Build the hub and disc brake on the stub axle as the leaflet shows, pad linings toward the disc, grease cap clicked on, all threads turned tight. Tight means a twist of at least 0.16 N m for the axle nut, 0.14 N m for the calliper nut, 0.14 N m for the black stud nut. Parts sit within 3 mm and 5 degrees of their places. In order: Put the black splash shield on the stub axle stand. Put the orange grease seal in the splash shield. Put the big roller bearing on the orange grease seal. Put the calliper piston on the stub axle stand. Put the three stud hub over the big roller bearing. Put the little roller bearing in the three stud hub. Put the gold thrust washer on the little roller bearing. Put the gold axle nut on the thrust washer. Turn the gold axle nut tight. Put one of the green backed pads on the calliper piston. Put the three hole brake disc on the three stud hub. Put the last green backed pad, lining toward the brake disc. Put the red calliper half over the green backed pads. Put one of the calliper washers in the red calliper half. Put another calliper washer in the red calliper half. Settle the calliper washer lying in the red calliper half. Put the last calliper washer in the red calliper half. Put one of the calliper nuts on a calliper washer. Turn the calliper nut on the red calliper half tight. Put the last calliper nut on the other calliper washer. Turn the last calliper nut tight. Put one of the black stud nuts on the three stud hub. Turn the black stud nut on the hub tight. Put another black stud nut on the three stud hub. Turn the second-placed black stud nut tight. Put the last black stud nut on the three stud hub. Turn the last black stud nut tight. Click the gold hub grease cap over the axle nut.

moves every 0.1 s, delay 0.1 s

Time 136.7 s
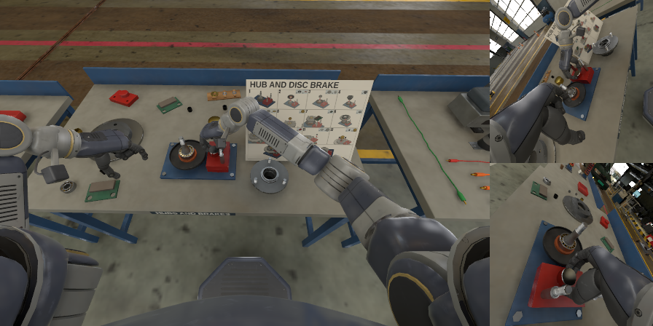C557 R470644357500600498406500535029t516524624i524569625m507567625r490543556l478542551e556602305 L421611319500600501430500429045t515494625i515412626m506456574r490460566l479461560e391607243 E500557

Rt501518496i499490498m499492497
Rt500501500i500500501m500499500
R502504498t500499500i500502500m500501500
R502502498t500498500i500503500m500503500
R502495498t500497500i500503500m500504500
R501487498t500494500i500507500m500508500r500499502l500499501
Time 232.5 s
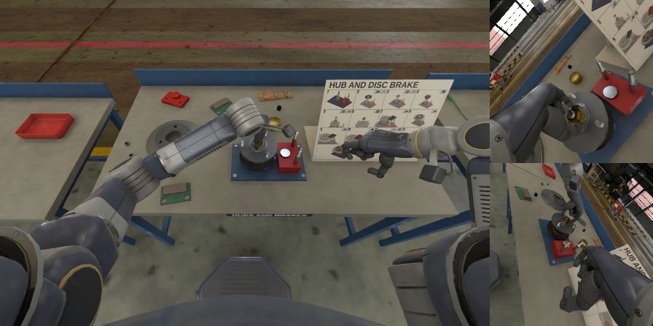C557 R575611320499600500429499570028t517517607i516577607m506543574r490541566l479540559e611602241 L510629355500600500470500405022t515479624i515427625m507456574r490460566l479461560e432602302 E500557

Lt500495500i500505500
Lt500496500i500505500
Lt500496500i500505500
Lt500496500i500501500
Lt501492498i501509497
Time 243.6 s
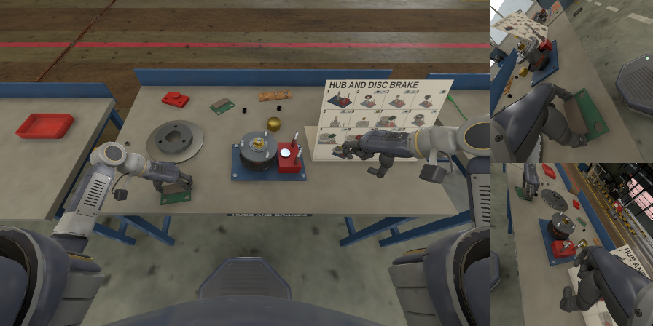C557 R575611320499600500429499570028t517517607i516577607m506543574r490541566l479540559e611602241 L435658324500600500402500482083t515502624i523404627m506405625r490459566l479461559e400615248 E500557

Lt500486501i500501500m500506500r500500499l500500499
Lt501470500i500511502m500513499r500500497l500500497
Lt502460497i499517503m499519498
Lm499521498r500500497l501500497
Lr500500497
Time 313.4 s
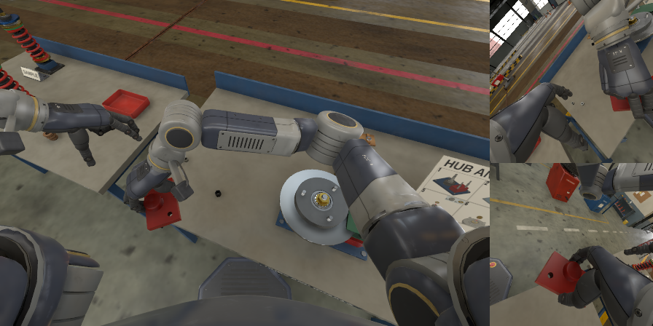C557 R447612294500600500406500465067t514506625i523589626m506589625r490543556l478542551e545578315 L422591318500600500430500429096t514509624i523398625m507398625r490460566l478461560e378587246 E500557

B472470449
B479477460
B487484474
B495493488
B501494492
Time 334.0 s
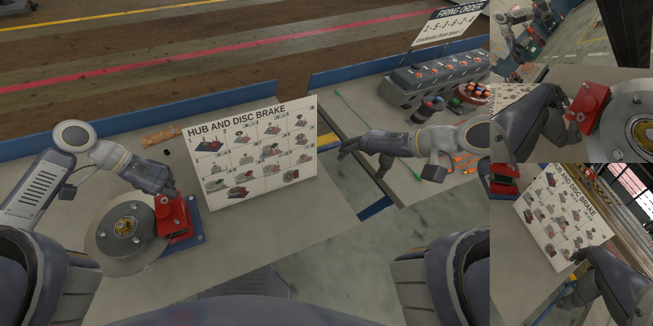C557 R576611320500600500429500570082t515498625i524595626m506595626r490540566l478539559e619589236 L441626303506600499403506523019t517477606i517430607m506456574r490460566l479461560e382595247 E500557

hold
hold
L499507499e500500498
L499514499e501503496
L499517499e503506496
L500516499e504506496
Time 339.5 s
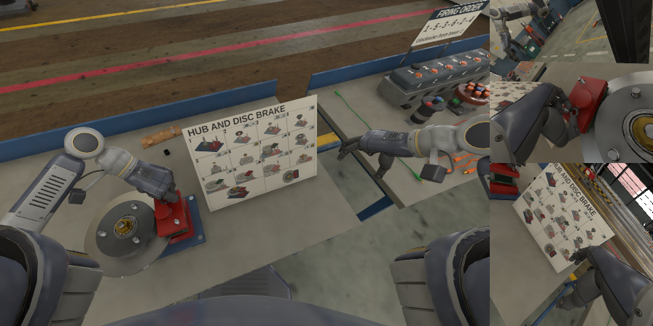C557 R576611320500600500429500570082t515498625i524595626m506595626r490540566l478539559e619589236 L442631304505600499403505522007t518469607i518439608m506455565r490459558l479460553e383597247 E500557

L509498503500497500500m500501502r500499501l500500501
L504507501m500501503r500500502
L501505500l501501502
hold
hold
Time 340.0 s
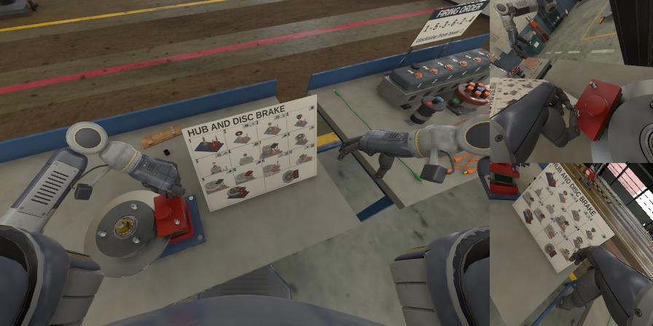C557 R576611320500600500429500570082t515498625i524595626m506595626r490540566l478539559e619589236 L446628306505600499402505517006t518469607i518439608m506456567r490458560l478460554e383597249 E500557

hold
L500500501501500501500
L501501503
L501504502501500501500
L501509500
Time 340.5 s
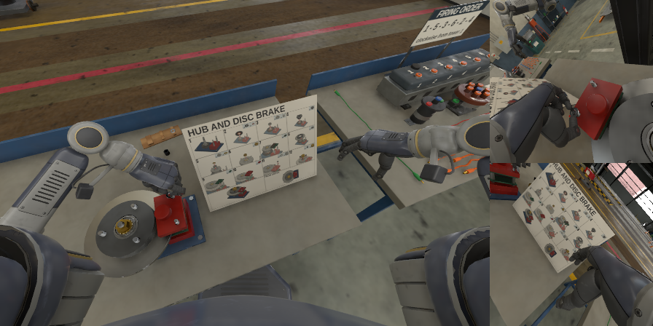C557 R576611320500600500429500570082t515498625i524595626m506595626r490540566l478539559e619589236 L446628307504600500401504517006t518469607i518439608m506456567r490459560l479460555e383597250 E500557

L500512499e500501498
L500513499t499498499e500502497
L499506499t500497499i500502500
Lt500497499i500502500m500499499r500500499l500499499
Lt500497499i500503499m500499498r500499498
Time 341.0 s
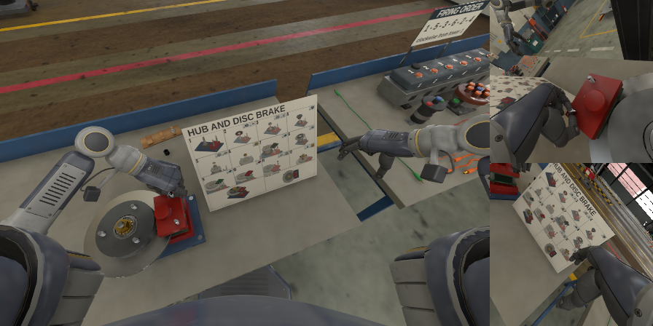C557 R576611320500600500429500570082t515498625i524595626m506595626r490540566l478539559e619589236 L446633307504600500401504517002t517467606i519442607m506456567r490459560l479460555e384598249 E500557

L500500499l500499498
Lt500498499i500503499
Lt500497499m500500499r499500499
L500498499t500498500r500500499
L500491499t500499500i500501500r501500500
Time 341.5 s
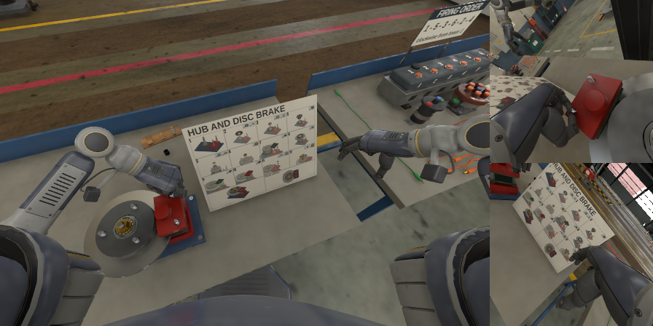C557 R576611320500600500429500570082t515498625i524595626m506595626r490540566l478539559e619589236 L446633307504600500401503517001t518465605i519443607m506456565r490458558l479459553e384598249 E500557

L500484499t500501500i500499500m500500501r500500501
L499481498t500503499i500497499
L499483498t500505500i499495500l500500501
L500490499t500510502i499489500m500500502r500502503l500502503
Lt500508502i499491501m500499504r500502504
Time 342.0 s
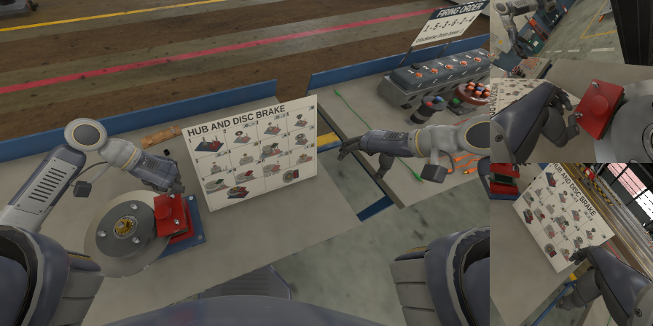C557 R576611320500600500429500570082t515498625i524595626m506595626r490540566l478539559e619589236 L446625307504600500401503517004t517468605i518441607m506456566r490458559l478459553e382595251 E500557

Lt500505501m500500506l501501503
Lm500500505r500501503l501501503
L500498499500499500500t499502500i499497500m500501504r500500502
L500490499500497500500r500500502l500500502
L499479500500493500500t500501500m500501502r500500502
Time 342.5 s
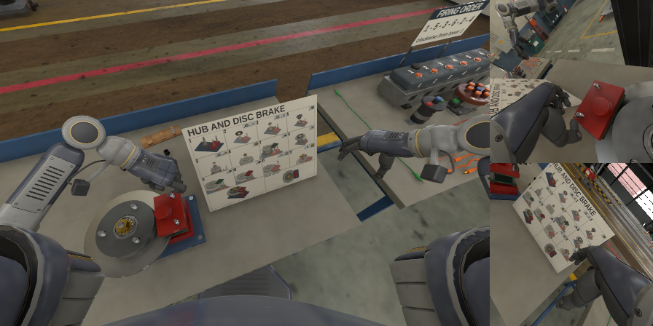C557 R576611320500600500429500570082t515498625i524595626m506595626r490540566l478539559e619589236 L446624307504600500401503516017t517476607i517431608m506456573r490460564l479461558e382595252 E500557

L498468504500485500500r500500502l500500501e492487498
L496463509500477500500l500500501e491484497
L494469516501472500500e493487496
L492480523501470499500e496491496
L490494531500469499500e498496498
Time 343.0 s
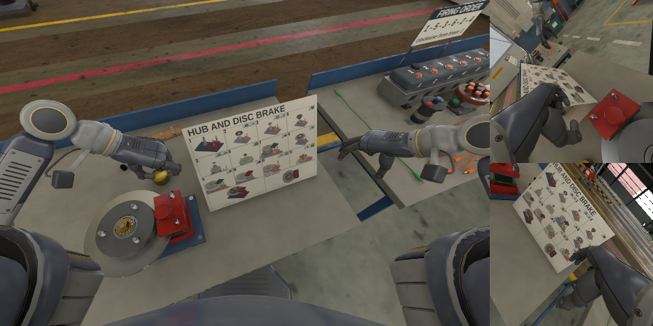C557 R576611320500600500429500570082t515498625i524595626m506595626r490540566l478539559e619589236 L445609311503600502401503484019t517477607i517429608m506457574r490460566l479461559e379589251 E500557

L488506536500468499500e501501501
L487516540500468500500e503506504
L486521542501468500500e505508507
L486524543501468500500e505508510
L487524543501468500500
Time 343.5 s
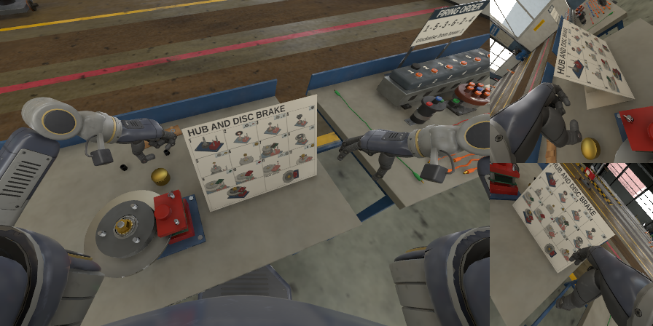C557 R576611320500600500429500570082t515498625i524595626m506595626r490540566l478539559e619589236 L438613332503600503428504431019t517477607i517429608m506457574r490460566l478461559e379589252 E500557

L486524543501468500500
L486525544501468500500
L486525545501468500500
L486526545501468500500e517510532
L485527547500468501500e520508536
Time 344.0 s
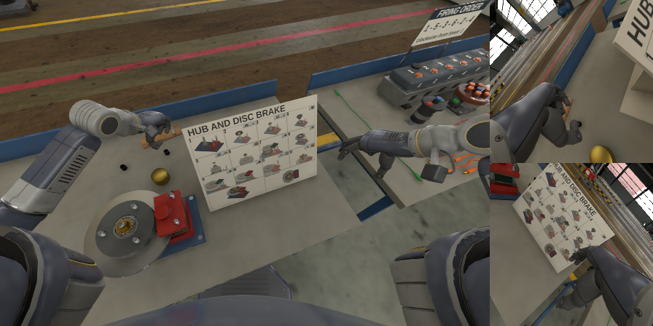C557 R576611320500600500429500570082t515498625i524595626m506595626r490540566l478539559e619588236 L430626356501600505479505402019t517477607i517429608m506457574r490460566l478461559e385595263 E500557

L485529549500469501500e524506540
L484530551501472501500e527504541
L484532550501475501500e529500541
L486534544501477501500e531498539
L489533535501480501500
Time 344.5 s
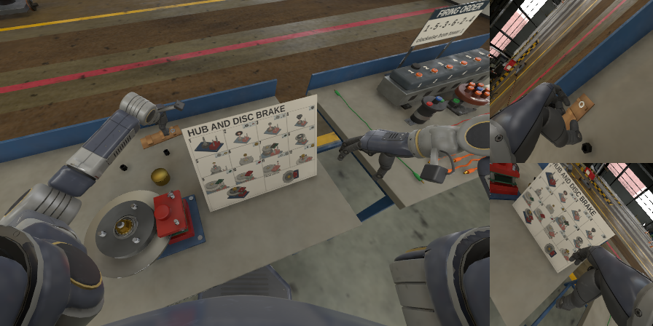C557 R576611320500600500429500570082t515498625i524595626m506595626r490540566l478539559e619589236 L422641383499600504533504406019t517477607i517429608m506457574r490460566l478461559e397597284 E500557

L493528521500488501500
L497521508
L499511501501499500500
L499504499
hold
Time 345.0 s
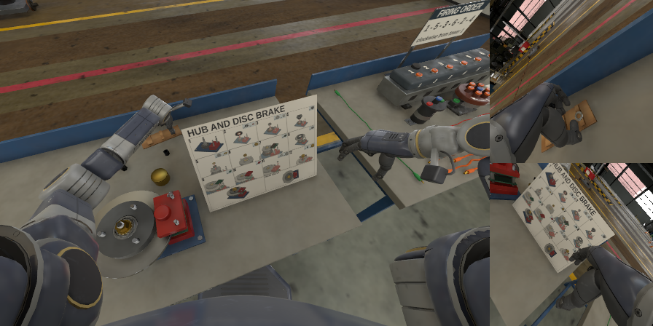C557 R576611319500600500429500570082t515498625i524595626m506595626r490540566l478539559e618589235 L418654393498600504550505414019t517477607i517429608m506457574r490460566l478461559e407597293 E500557

hold
L500507499
L500514499
L500517499
L500515499
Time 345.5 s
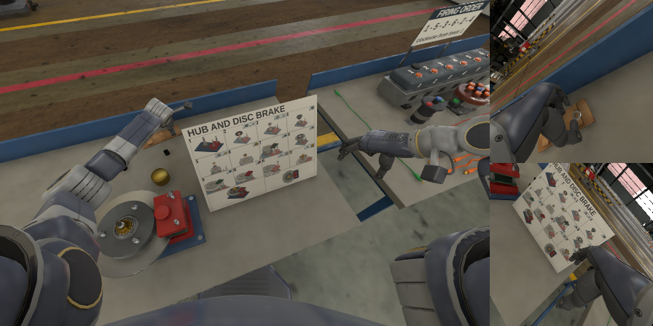C557 R576611319500600500429500570082t515498625i524595626m506595626r490540566l478539559e619589235 L418657394498600505550505414019t517477607i517429608m506457574r490460566l478461559e408598293 E500557

L500508499
hold
hold
hold
Lt501496501i501505500
hold
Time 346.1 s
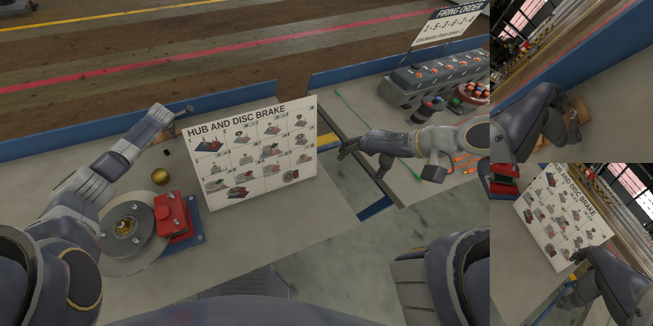C557 R575611320500600500429500570082t515498625i524595626m506595626r490540566l478539559e619589236 L418661394498600505550505414018t517476606i517429608m506457574r490460566l478461559e409599293 E500557

Li501505500
L499503499i500505500
Lt500498500i500505500
Li500505500
Lt501497501i501505500
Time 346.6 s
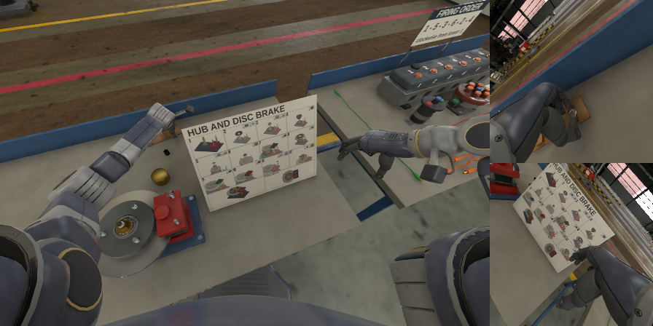C557 R575611320500600500429500570082t515498625i524595626m506595626r490540566l478539559e618589236 L418661394498600505550505414010t517472606i518438608m506457574r490460566l478461559e409599294 E500557

Lt501496501i501505500
Lt500500501i500501499
Lt500498499i500503498m500500498r500500498l500500499
Lt500497498i500504497m500500497r500500497l501500497
Lt500496499i501505498m500500497r500500497
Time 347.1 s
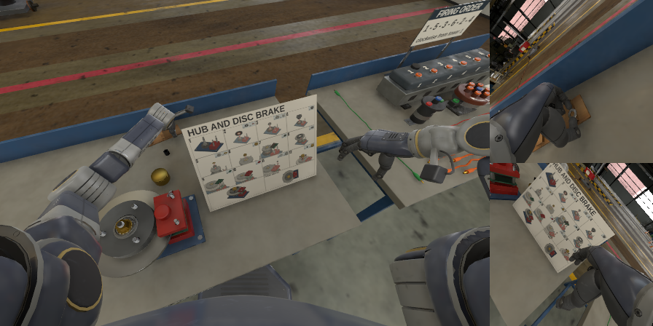C557 R575611320500600500429500570082t515498625i524595626m506595626r490540566l478539559e618589236 L418661394498600505550505414008t517471606i518439608m506457573r490460565l478461559e409599294 E500557

Lt500497499m500500497r500500497l501499497
Lm500500497r500500497
Lm500500497r500500497l500500498
Lm500500497r500500497l500500498
hold
Lm500500497r500499498l500499498 B499503504
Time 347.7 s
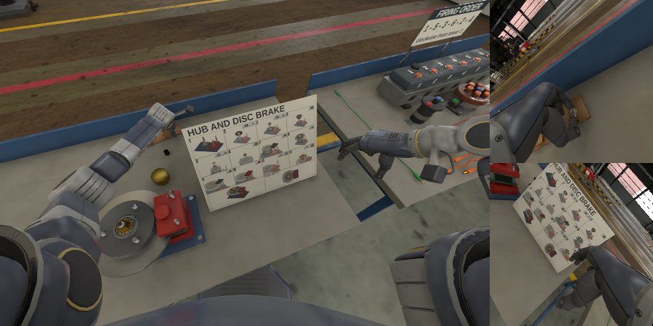C557 R575611320500600500429500570082t515498625i524595626m506595626r490540566l478539559e618589236 L418661394498600505550506414007t518470606i518438608m506457568r490460560l479461554e409599294 E500557

B494512515
L497503498 B487525530
Li501506497m500499499r499499499l500499499 B481538544
Lt499497499i501506498 B476547554
Lr500498499 B473551561
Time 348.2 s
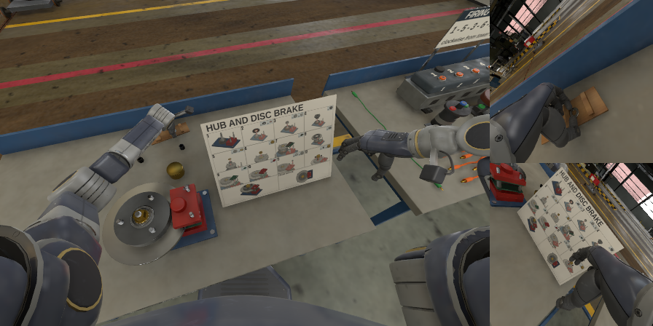C557 R574611319499600500429500570082t515498625i524595626m506595626r490540566l478539559e616588234 L416662393497600504550505414006t518469606i518439608m506456565r490459558l478459552e406600292 E500557

L500499498500500500500 B472552563
Lr500499500 B473549559
B477543551
B482533540
B489521527
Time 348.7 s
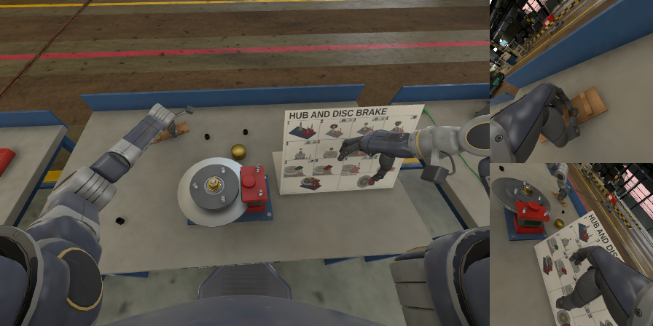C557 R576610319500600500429500570082t515498625i524595626m506595626r490540566l478539559e620589235 L419662394498600505550505414007t517469607i518440609m506456564r490457557l478459552e411600293 E500557

B496509512
hold
hold
Li501505497
Lt500498498i501504498m500500501r500501501l501500501
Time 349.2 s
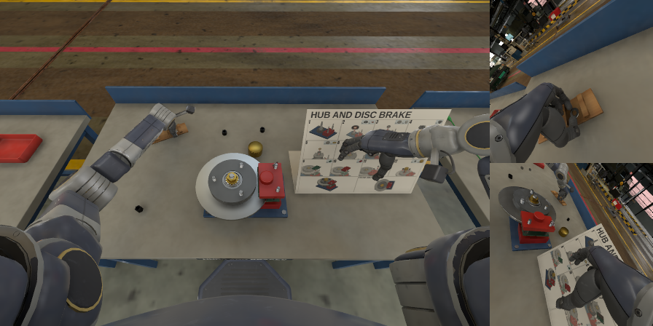C557 R576611320500600500429500570082t515498625i524595626m506595626r490540566l478539559e618589235 L418662394497600504550505414007t517469607i518440609m506456564r490457557l478459552e409599293 E500557

Lm500500502r500501502l501501502
Lm500500503
Lr500500502l500501502
hold
hold
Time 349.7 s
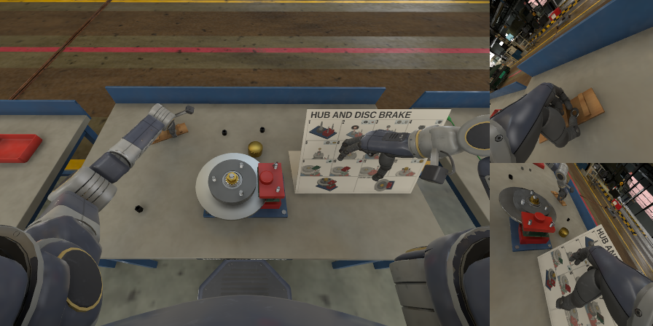C557 R576611320500600500429500570082t515498625i524595626m506595626r490540566l478539559e619589236 L418662394497600505550505414007t518469607i518439609m506456567r490458559l479460554e410600293 E500557

L500496499
L499492498
L499490498
L501490498
L508490495500503500500
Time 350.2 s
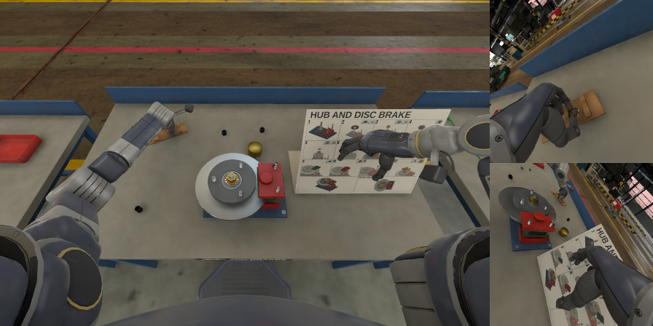C557 R576611319500600500429500570082t515498625i524595626m506595626r490540566l478539559e619589235 L418659393497600505550505414007t518469607i518439609m506456567r490458560l478460555e409599293 E500557

L515491490500506500500
L527489482500511500500
L538486475500516500500e490506486
L546482470500521500500e489504485
L550481468500525500500e490503487
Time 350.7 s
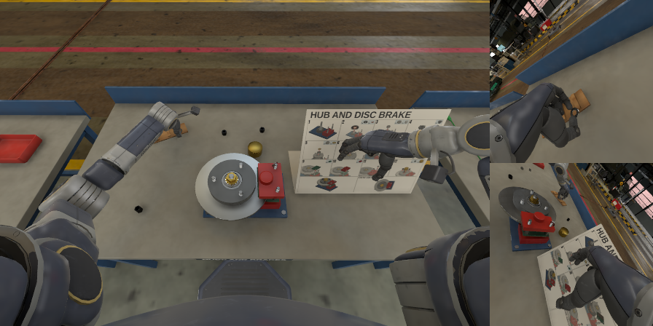C557 R576611319500600500429500570082t515498625i524595626m506595626r490540566l478539559e619589235 L430653387498600505536506407007t518469607i518439609m506456567r490458560l478460555e405601288 E500557

L552480467500528499500t499498498e491500490
L553480467499530499500e491497494
L552480467499532500500t499497498i500505498m500500499r500500499l500499499e493493499
L551481467499533500500t499497497m500500498r500500498e494490504
L551481468500533499500l500499498e496487509
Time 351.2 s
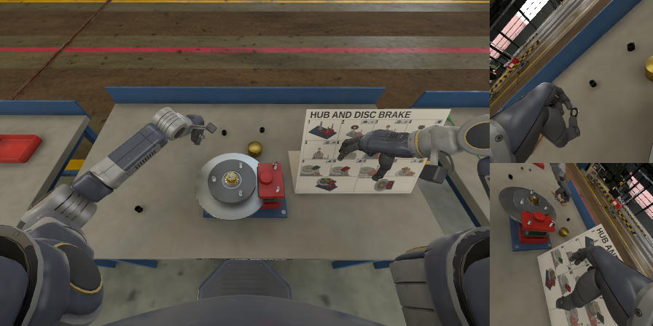C557 R576611320500600500429500570082t515498625i524595626m506595626r490540566l478539559e619589236 L458643370501600505484505401006t517469607i518439609m506456567r490458560l478460554e400601283 E500557

L551480469500533499500i501506497m500500498r500499498
L551480468500533499500t500498498
L552480468500533499500
L553480468500532500500
L553480468499530500500e519483529
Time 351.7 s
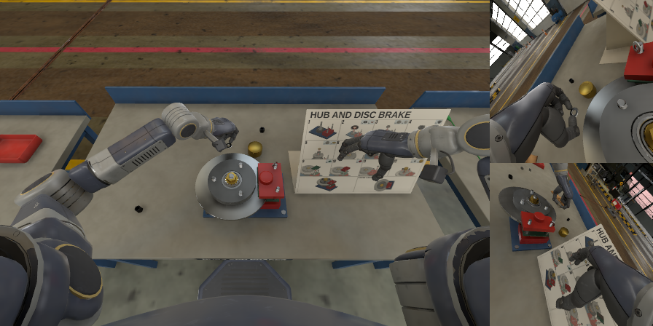C557 R576611320500600500429500570082t515498625i524595626m506595626r490540566l478539559e619589236 L486633353504600504430506428006t517468606i518439610m506456565r490457558l478459552e400594290 E500557

L553480467499527499500e523484529
L552481467500524499500e528487527
L548487469500522499500t499499499e531492523
L542495473500519499500t499500499i501505497m500500501r500501501l501500501e531496518
L528505482500513499500m500500502
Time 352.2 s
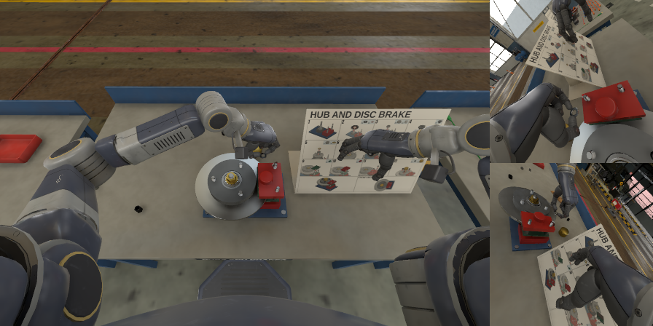C557 R575611320500600500429500570082t515498625i524595626m506595626r490540566l478539559e618589236 L514623336505600501405505470006t517469606i518439609m506456565r490457558l478459552e414587305 E500557

L513511491500506500500t500499499r500501502l501501502
L503509496m500500502
L500503498500500499500
hold
hold
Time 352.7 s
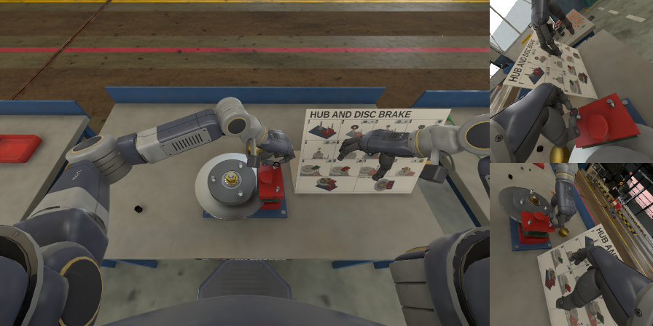C557 R575611320500600500429500570082t515498625i524595626m506595626r490540566l478539559e618588236 L523626331505600501402505482007t517469607i518440609m506456567r490459560l479460554e420588307 E500557

hold
hold
L498499500
hold
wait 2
L498500501501500501500
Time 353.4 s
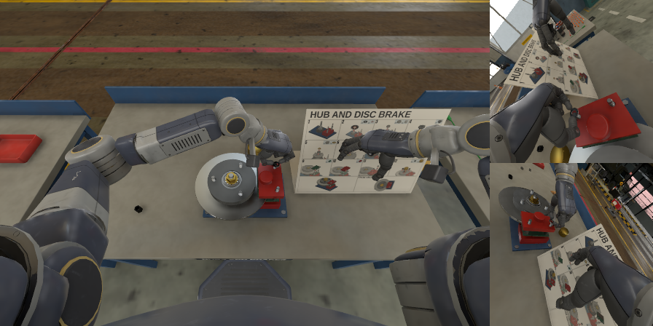C557 R575611320500600500429500570082t515498625i524595626m506595626r490540566l478539559e618589236 L522626331506600501402506482007t517469607i518440609m506456567r490459560l479460554e420588307 E500557

L498500503501500502500
L499504502
L499509500500500501500
L498512498
L499512498t501498500
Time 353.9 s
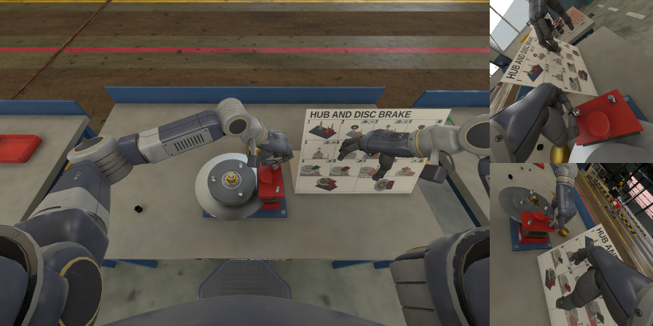C557 R575611320500600500429500570082t515498625i524595626m506595626r490540566l478539559e618589236 L522629332503600501402503482004t517468606i519443607m506456567r490459560l479460554e420588307 E500557

L499508499m500500501r500500501
Li500502500
L498500499t500498499i500503499m500501500r499500500
Lt500498499i500504499m500500499r499500499l500500499
L499499499t500497499i501504499m500500498r500499498l500499499
hold
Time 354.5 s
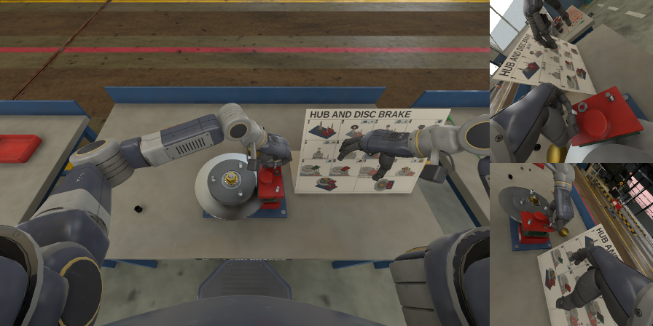C557 R575611320500600500429500570082t515498625i524595626m506595626r490540566l478539559e618589236 L522632332503600501402503482000t518465605i519444607m506456567r490459560l479460554e420590306 E500557

L498494499t500500501i500501499
L498488499t500505501i499494500m500500504r500501503l500500502
L499483499t499509502i498489500m500501507l501503504
L499483498t499510502i498489500m500500506l501502504
L499488498t499506501m500500504r500500502l500501504
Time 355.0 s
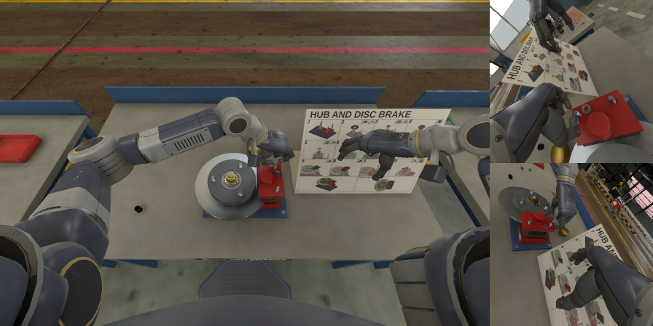C557 R575611320500600500429500570082t515498625i524595626m506595626r490540566l478539559e618588236 L522627332503600501402503482010t517471607i518436607m506457571r490459562l479461556e421588307 E500557

L500494499t500502499r500500502l500500502
Li500499500r500500502
Lr500500502l500500501
Lt500498500i500501500r500501502
L499498497500503500500t500496499i500503499
L500496495500508500500t500499500i500501500
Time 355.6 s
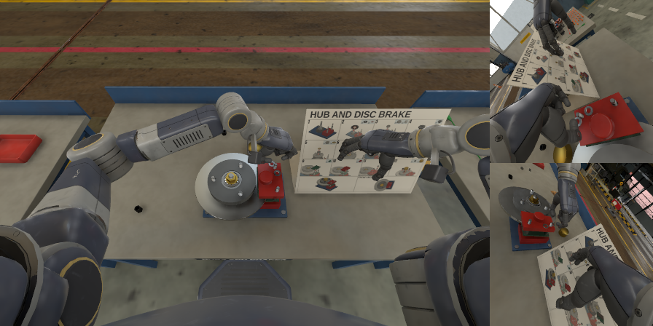C557 R575611320500600500429500570082t515498625i524595626m506595626r490540566l478539559e618589236 L522625332503600501402503482016t517475606i517431607m506457574r490459565l478461560e421587308 E500557

L500495494500514499500t501496499i501505499l501500499
L501494493500520499500t500501501i500500501l501500500
L501494492500525499500t500497499i500504499l500500499
L501495492500528499500t500502501i500498501l500500501e515493508
L501497493499528500500t500501500
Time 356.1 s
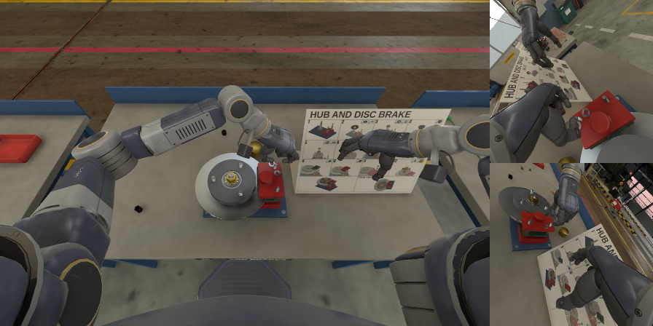C557 R575611320500600500429500570082t515498625i524595626m506595626r490540566l478539559e618589236 L523622329504600500401504512011t517472606i518435607m506457574r490460566l479461559e424586309 E500557

L501499493500525500500
L500505493500517499500
L500513494
L499512496l500500499
hold
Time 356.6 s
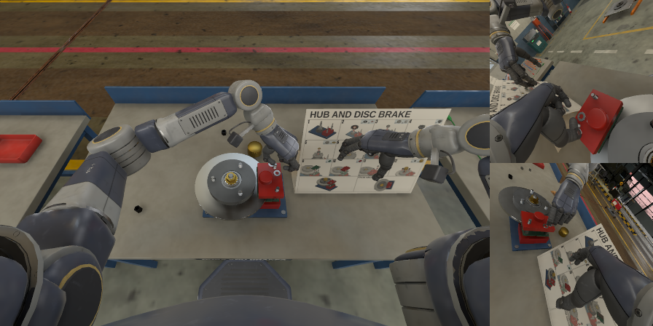C557 R575611319500600500429500570082t515498625i524595626m506595626r490540566l478539559e618588235 L524624326505600498412505547012t517472606i518433608m506457574r490460566l479461560e430586311 E500557

hold
L499500499
hold
L499505499
L498512500
L498516500
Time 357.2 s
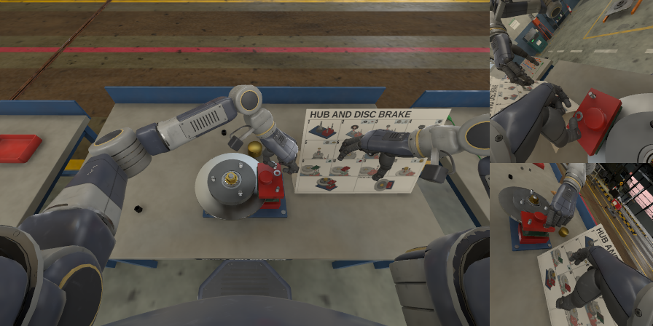C557 R575611320500600500429500570082t515498625i524595626m506595626r490540566l478539559e618588236 L524627325505600498412505546012t517472606i518433608m506457574r490460566l479461559e430587311 E500557

L499516499
L499511499
Le500499501
hold
Li499500500
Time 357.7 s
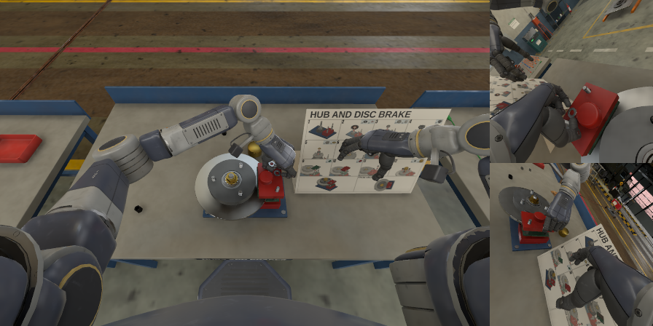C557 R575611320500600500429500570082t515498625i524595626m506595626r490540566l478539559e618588236 L524633326505600498412505546012t517472606i518433608m506457574r490460566l479461559e431590310 E500557

L499501499t500501501
hold
Li500501500
hold
hold
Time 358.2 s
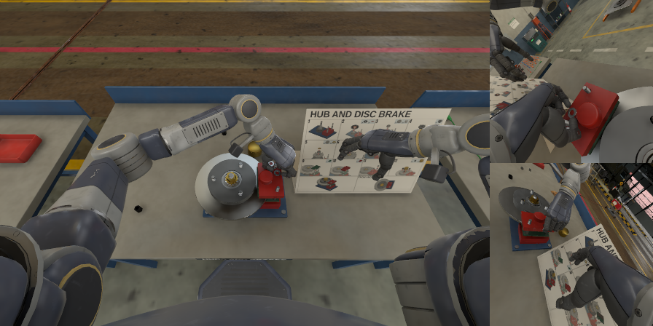C557 R575610320500600500429500570082t515498625i524595626m506595626r490540566l478539559e619588236 L524633326505600498412505546012t517472606i517433608m506457574r490460566l479461559e431589310 E500557

hold
Lt500501502
hold
Lt500496501i501505500
Lt500495500
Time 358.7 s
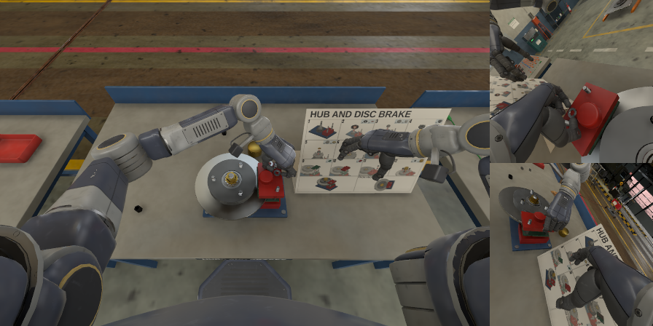C557 R575610320500600500429500570082t515498625i524595626m506595626r490540566l478539559e619588236 L524632326505600498412505546012t517472606i517434608m506457574r490460566l479461559e431589310 E500557

Li500505500
Lt500499500
Lt500500499i500502499
Lt501498499i501504498m500500497r500500497l501499498
Lt500498499
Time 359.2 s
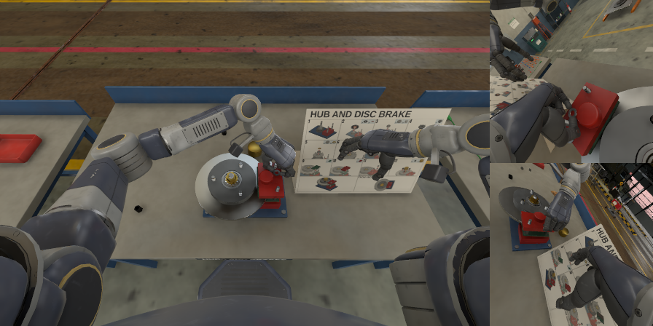C557 R575610320500600500429500570082t515498625i524595626m506595626r490540566l478539559e619588236 L524632326505600498412505546008t517470606i518438608m506457574r490460566l479461559e431589310 E500557

Lt500497499i501505498m500500497r500500497l501500497
Lt500497499m500500497r500500497l500500498
hold
Lm500500497r500500497l500500498
L499498499
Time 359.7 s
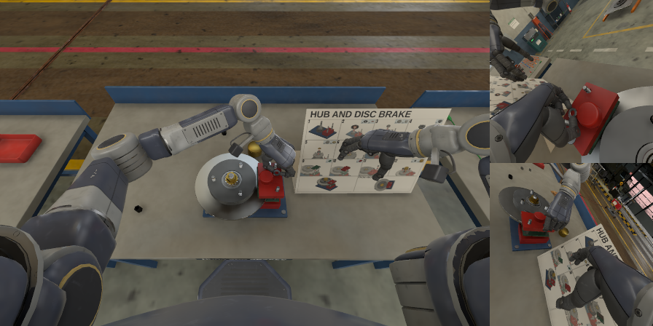C557 R575610320500600500429500570082t515498625i524595626m506595626r490540566l478539559e619588236 L524632326505600498412505546007t518470606i518438608m506457569r490460562l479461556e431589310 E500557

L499492499m500500497r500499498l500499498
L499485498
L499481498
L499484495500497500500m500499499r499499499l500499499
L498491490500491500500
